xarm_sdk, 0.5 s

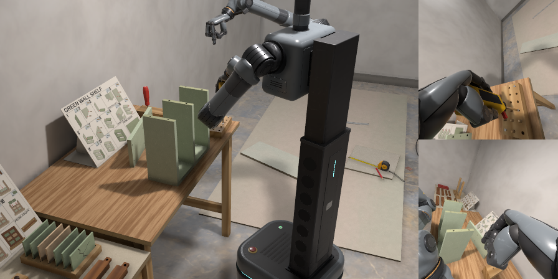R 500 9 464, -11 33 -94, 36 89 28, 0, tips 24 44 81, 24 48 124, 6 44 75, -13 41 67. L 459 -17 195, 14 20 -97, -82 57 0, 35, tips 18 -21 123, 26 -72 124, 6 -72 125, -14 -67 121. Base. Camera -917 1517 1092, 61 -63 -48, -72 -69 -1
right.set_servo_cartesian([500.1, 8.8, 464.2, 163.6, -12.8, 161.8])
right.set_gripper_position(0)
right.move_thumb(23.6, 44.1, 80.6)
right.move_index(23.6, 48.3, 124.2)
right.move_middle(5.6, 43.8, 75.1)
right.move_ring(-13.1, 40.5, 66.8)
left.set_servo_cartesian([458.6, -16.7, 194.5, -179.9, 13.9, -124.8])
left.set_gripper_position(308)
left.move_thumb(17.8, -21.0, 123.4)
left.move_index(25.8, -72.2, 124.5)
left.move_middle(5.6, -72.4, 124.6)
left.move_ring(-14.4, -67.1, 120.9)
base.move(0.0, 0.0, 0.0)

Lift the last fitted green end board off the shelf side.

right.set_servo_cartesian([501.0, 8.8, 464.1, 163.6, -12.8, 161.7])
right.move_thumb(23.1, 44.4, 80.7)
right.move_index(23.1, 47.6, 124.0)
right.move_middle(5.6, 43.3, 75.8)
right.move_ring(-12.9, 39.9, 67.3)
left.set_servo_cartesian([457.9, -16.7, 211.6, -180.1, 13.8, -124.9])
left.set_gripper_position(177)
left.move_thumb(26.5, -76.1, 92.3)
left.move_index(22.8, -37.3, 110.4)
left.move_middle(5.6, -52.2, 117.5)
left.move_ring(-14.4, -60.3, 118.5)
